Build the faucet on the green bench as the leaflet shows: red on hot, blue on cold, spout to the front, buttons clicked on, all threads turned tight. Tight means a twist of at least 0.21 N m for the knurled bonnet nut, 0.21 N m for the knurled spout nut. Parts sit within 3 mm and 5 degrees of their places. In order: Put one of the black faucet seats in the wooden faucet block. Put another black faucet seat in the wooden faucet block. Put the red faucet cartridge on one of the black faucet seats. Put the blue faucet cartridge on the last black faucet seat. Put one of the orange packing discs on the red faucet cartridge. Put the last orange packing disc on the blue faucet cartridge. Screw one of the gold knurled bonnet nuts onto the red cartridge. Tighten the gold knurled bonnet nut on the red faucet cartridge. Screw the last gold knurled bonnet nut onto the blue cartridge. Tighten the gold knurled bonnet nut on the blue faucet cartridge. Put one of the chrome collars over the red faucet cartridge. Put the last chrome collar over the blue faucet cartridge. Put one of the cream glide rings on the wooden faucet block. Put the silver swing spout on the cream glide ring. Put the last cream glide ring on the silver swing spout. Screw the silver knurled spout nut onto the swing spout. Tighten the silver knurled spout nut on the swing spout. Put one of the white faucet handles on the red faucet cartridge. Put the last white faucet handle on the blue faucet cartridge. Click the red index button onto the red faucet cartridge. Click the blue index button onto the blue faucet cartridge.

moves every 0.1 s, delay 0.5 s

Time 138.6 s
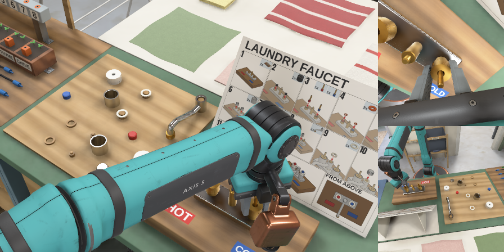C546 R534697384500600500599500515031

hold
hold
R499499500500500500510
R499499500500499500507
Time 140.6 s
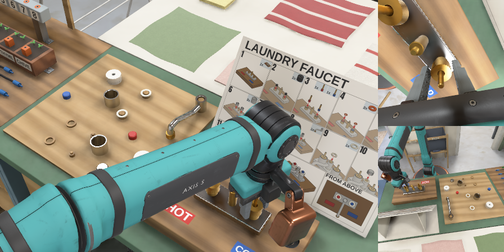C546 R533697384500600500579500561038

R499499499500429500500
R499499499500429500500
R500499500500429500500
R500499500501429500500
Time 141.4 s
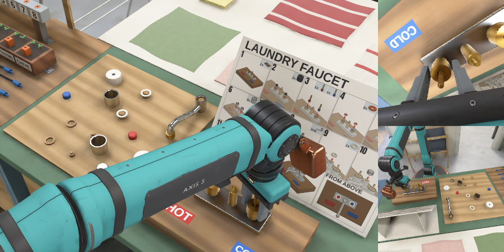C546 R533697384500600499435500576038

R499499499500429500500
R499499499500429500500
R499498499500429500500
R499498500500429501500
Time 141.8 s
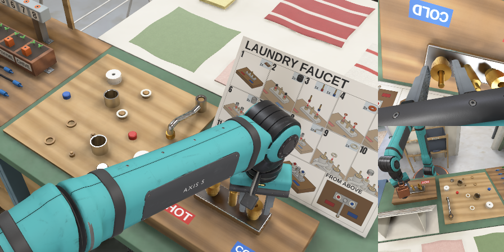C546 R534697384500600500400500504038

R499499500500429501500
R500499500500441500500
R500499499500462500500
R499499499500483500482
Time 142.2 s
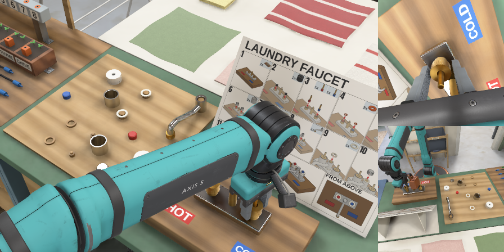C546 R533697384501600500428500430038

hold
hold
hold
R499499500500512500500
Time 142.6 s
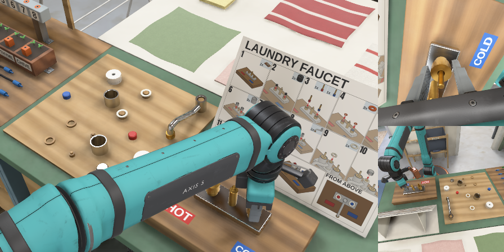C546 R534697384500600500495500400038

R499499500500534500500
R499499500500554500500
R499499500500566500500
R499499500500570500500
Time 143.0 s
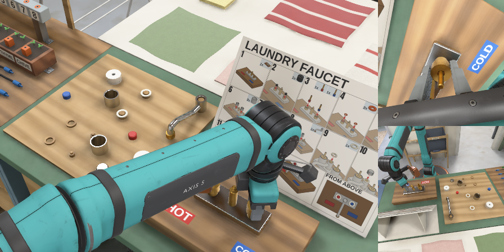C546 R534697384500600500504500400031

R499499500500571500500
R499499500500571500500
R499499500500571500500
R499499500500572500500
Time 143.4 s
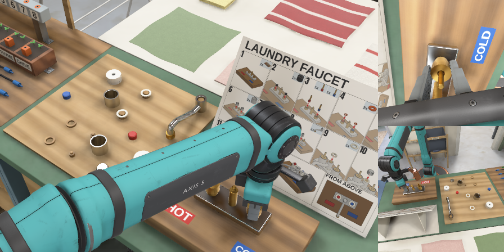C546 R534697384500600500466500406031

R499499500500572500500
R499499500500572500500
R499499500500571500500
R499499500500571500500
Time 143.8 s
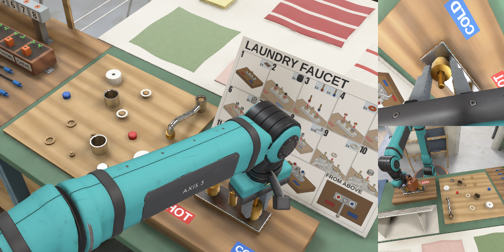C546 R534697384500600500409500459031

R499499500500571500500
R499499500500571500500
R499499500500572500500
R499499500500572500500
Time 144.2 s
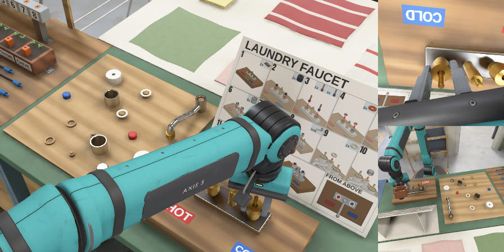C546 R534697384500600500408500539031

R499499500500572500500
R499499500500571500500
R499499500500571500500
R499499500500571500500
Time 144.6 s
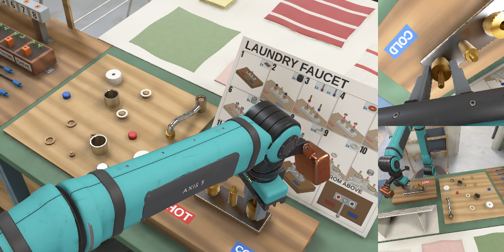C546 R533697384500600500464500593031

R499499500500572500500
R499499500500572500500
R499499499500571500500
R499499499500571500500
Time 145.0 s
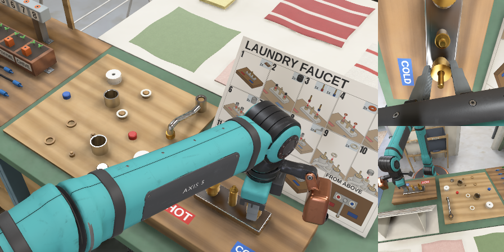C546 R533697384500600500543500590031

R499499499500571500500
R499499499500566500500
R499499499500547500500
hold
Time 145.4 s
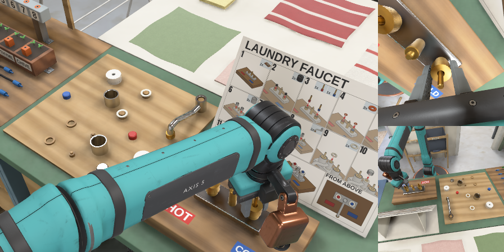C546 R533697384500600500595500530031

R499499500500509500500
hold
hold
R499499499500500500510
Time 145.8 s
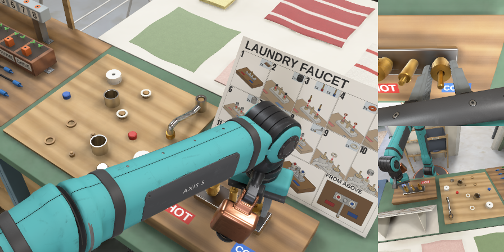C546 R534697384500600500589500454031

R499499499500500500507
hold
R499499500500486500500
R499499500500464500500
